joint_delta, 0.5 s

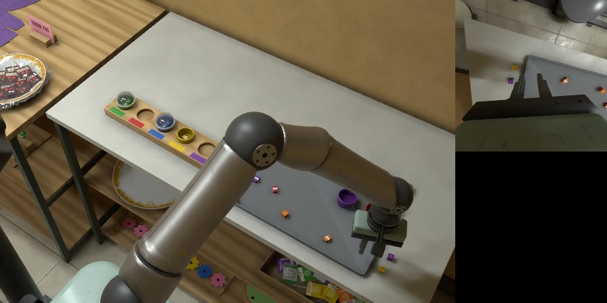R joints 15 42 -28 95 24 50 -72, 493 -314 69, 0 0 -100, -33 95 1, 25. Torso joints 488. Base. Camera -213 -367 1181, 54 34 -77, 55 -84 1

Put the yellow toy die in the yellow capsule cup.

R544540492449519517534500 B500500500
